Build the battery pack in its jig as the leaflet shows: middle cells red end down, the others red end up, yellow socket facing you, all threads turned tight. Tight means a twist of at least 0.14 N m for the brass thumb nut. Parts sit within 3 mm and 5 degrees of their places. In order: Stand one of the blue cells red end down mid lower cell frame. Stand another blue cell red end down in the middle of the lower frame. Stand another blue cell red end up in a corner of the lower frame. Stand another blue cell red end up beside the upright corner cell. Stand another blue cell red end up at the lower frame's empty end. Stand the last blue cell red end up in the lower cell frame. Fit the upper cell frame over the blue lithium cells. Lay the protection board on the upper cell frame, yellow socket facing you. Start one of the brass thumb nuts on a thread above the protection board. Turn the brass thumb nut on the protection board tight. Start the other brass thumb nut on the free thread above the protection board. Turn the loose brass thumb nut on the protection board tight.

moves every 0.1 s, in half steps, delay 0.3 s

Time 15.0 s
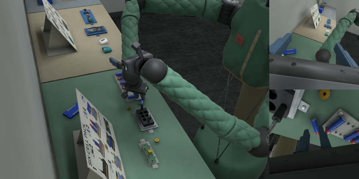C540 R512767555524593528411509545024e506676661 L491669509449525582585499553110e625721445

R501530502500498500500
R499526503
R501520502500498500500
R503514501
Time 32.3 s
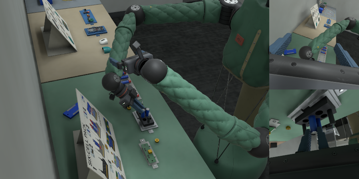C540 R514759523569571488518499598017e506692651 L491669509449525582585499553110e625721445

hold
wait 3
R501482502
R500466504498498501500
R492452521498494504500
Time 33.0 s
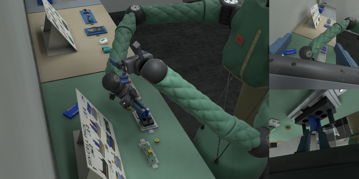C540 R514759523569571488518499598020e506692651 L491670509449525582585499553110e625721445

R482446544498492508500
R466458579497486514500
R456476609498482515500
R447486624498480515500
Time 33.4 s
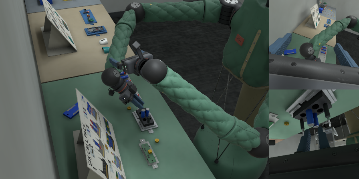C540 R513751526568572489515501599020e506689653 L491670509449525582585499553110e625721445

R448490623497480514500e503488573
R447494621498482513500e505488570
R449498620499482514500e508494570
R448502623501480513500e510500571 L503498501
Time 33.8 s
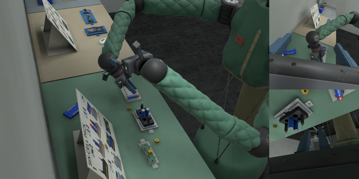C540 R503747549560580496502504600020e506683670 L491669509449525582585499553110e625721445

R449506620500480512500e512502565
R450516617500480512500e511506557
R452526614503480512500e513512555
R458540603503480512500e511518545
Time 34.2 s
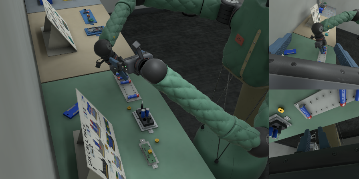C540 R492747576552585503487505599020e508680690 L491670509449525582585499553110e625721445

R466550582502480511500e507520526
R478556556502486508500e502526511
R489552528501492506500e496526493
R497540511e493516481
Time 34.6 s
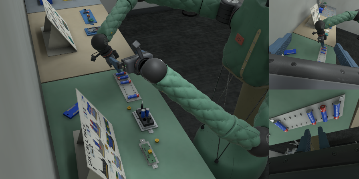C540 R482755600544589510472502596020e512680705 L491670510449526582585499553110e625721445

R501522502e494512483
hold
hold
hold
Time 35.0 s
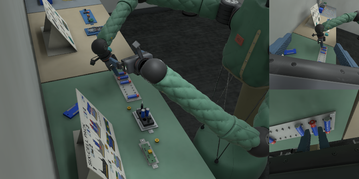C540 R479765606540591513467501594020e513684709 L491670510449526582585499553110e625722445

R503498501
hold
hold
R502496496
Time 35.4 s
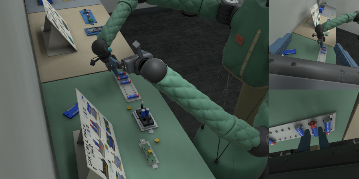C540 R479766606540591513467501594020e513684709 L491670510449526582585499553110e625721445

R504496495
hold
hold
hold
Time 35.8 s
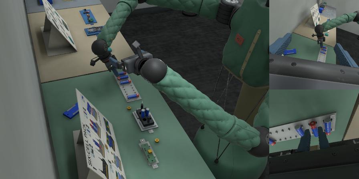C540 R479766605540591513467501594020e513684709 L491670510449525582585499553110e625721445

R502508499500498500504
R503520498
R503526498
R503526501
R503518501
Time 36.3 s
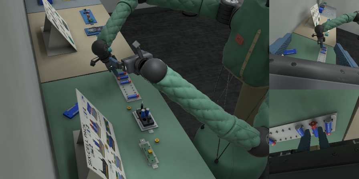C540 R479767605540591513467501594023e513685708 L491670510449525582585499553110e625721445

R502512499
R502504499
hold
hold
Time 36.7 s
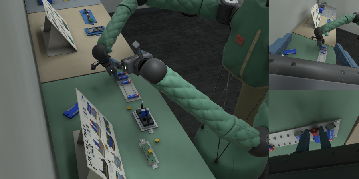C540 R479773605540591514466501594024e513687707 L491670510449526582585499553110e625721445

R503498501503500501476
hold
R502496499500500500500
hold
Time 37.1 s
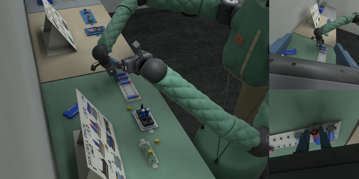C540 R479774605540591514466501594024e513688707 L491670510449525582585499553110e625721445

hold
hold
R502480499
R503460498
R506434494500500504500
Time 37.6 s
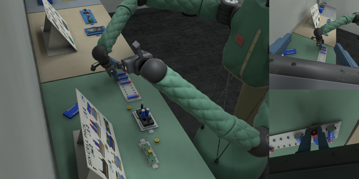C540 R479774605540590514466500594017e512688707 L491670510449526582585499553110e625721445

R508410490502502508500
R516392476504504518500e500450488
R523390460504506530500e499440479
R532396438505510539500e496438463
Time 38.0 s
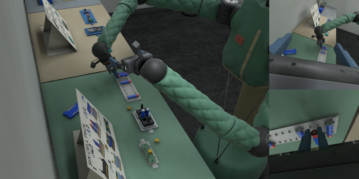C540 R479767605539591514466500594017e513685708 L491670510449526582585499553110e625721445

R540410424507512542500e492436441
R546426411506512545500
R551442403503512547500
R556460396500512549500
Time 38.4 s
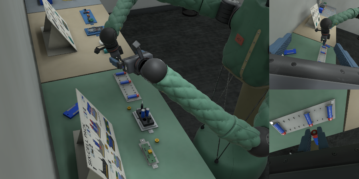C540 R484744596520597516473490596017e514672707 L491670510449525582585499553110e625721445

R558474395500514549500
R558486395499514552500e495456365
R557494393497512553500e501460352
R559496389495512553500e508470340
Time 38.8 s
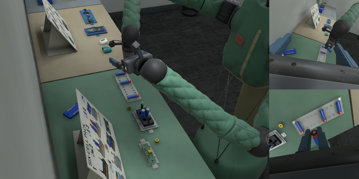C540 R494732575486597518488480597017e512658690 L491670509449525582585499553110e625721445

R558500395494510551500e516482338
R558504395493510554500e526490327
R554506397491510555500e536498325
R555514401489508558500e547510324
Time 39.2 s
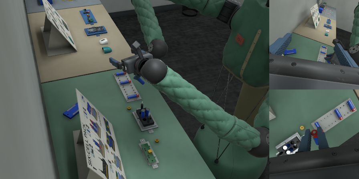C540 R506730551452585520506480598017e513648660 L491670509449525582585499553110e625721445

R548522414489506558500e553522334
R531540444491504543500e553514367
R514558477495502519500e537514414
R503558501e512530455
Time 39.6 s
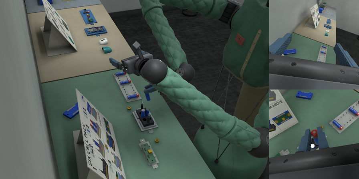C540 R518733527422559521520492598017e521645623 L491670509449525582585499553110e625721445

R501552506e499542472
R500536504
R501522502
R503510501
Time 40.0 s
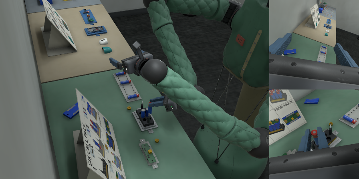C540 R522744519412542521523500597017e528647603 L491670509449525582585499553110e625721446

hold
hold
R499496503498500501500
R499496503
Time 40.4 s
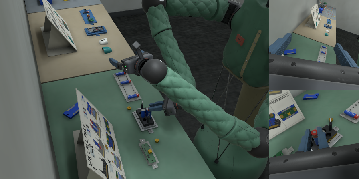C540 R522751519412543520523500597017e528652601 L491670509449525582585499553110e625721445

hold
R501498502
R499500503501502502500
R500504504
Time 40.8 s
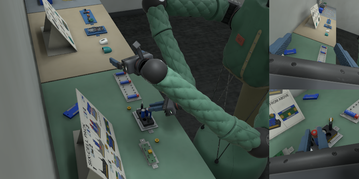C540 R522751519412543520523500597017e528652601 L491670509449525582585499553110e625721446

R500504504
R501504502
R501504502
R502504503
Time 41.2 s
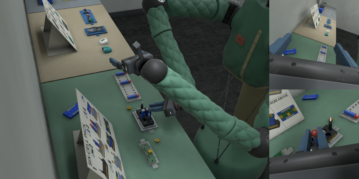C540 R522752519412542521523500597017e528652600 L491670509449525582585499553110e625721446

R502506503
R501508502
R501508502
R500508504
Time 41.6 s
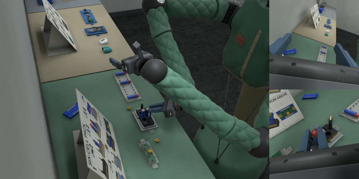C540 R522753519412542521523500597017e528653600 L491670509449525582585499553110e625721446

R500508504
R501506502
R501506502
R502504503
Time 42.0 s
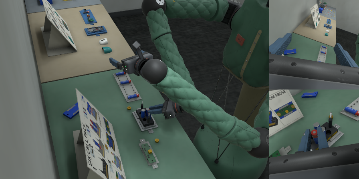C540 R521756519412542521523500597017e528655599 L491670509449525582585499553110e625721446

hold
hold
hold
hold
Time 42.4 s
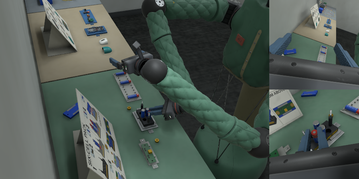C540 R522757519412542521523500597017e527657599 L491670509449525582585499553110e625721446

R499496503
R499496505
hold
hold
R500496504500500500510
R500496504500500500503
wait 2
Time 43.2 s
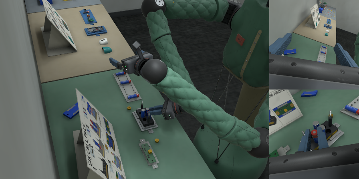C540 R521757520412542521523500597017e527657599 L491670509449525582585499553110e625721446

R501498502
hold
hold
hold
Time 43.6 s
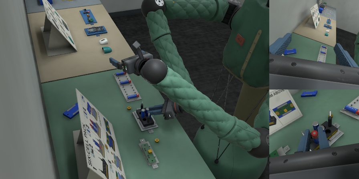C540 R521757520412542521523500597020e527656600 L491670509449525582585499553110e625721446

hold
R502482503 L518496491491498496500
R500466504499498498500 L538498477480496494500
R499454517500494493500e494470529 L560498461470494490500
R494450536502488487500 L576504449462494488500
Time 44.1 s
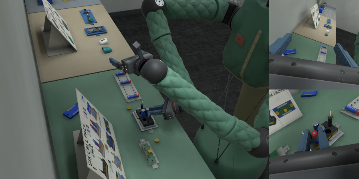C540 R521757520412542521523500597020e527657599 L491670509449525582585499553110e625721446

R483460569503478482500 L593510437459494487500
R472476599502470476500 L602518426461492486500
R467490614502468476500e455472664 L607526423461492486500e596464458
R468498613503468477500e466480664 L607530423461494486500e598466464
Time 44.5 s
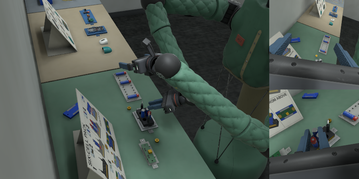C540 R521749523413547517518498598020e526648608 L503671500448545573583505556110e636712437

R472510608502468480500e472498662 L606534421461494486500
R472524608499466482500e478514668 L609542417461494486500
R476540592498468485500e484530643 L605548422462494488500
R483556571497472488500 L602552426462492488500
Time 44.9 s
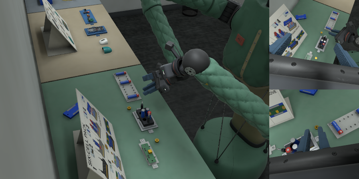C540 R514746546421561498494496600020e518640643 L526676483450568553580514558110e658703427

R488562545499480491500e479578581 L603558423464492487500
R493556523500490496500e473602556 L601562424464494487500
R498538508499496498500e479586531 L596564427465494489500
R499524505e488556514 L596568430465492489500
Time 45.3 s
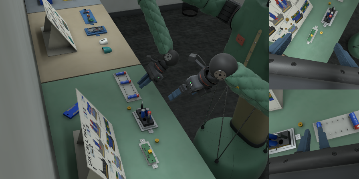C540 R510753564430569481473498596020e514645675 L546685467453582531579523557110e682699422

R502508503e494528501 L593574434463492490500
L586582441463492490500
L566584455466494490500
L547584469474496492500
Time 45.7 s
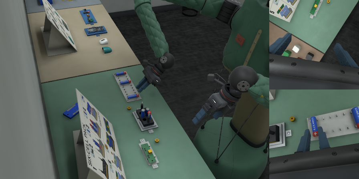C540 R508764568434571476465500594020e511661685 L570702448460592502578533554110e707698421

L528578481482496494500
L515564491489498497500
L506540499
L505522501
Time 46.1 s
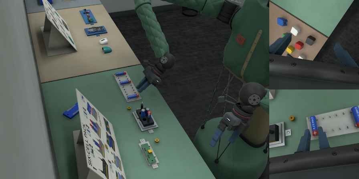C540 R509764569433571476466500594020e511662686 L585721437466591478578541548110e724698424

L502506503500498500500
hold
hold
hold
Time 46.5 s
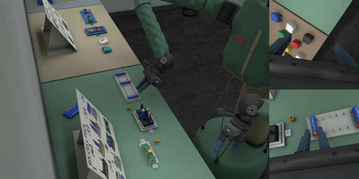C540 R508765569433571476466500594020e511662686 L587732435467590473578542547110e728700425

hold
hold
L502494503
L503492505
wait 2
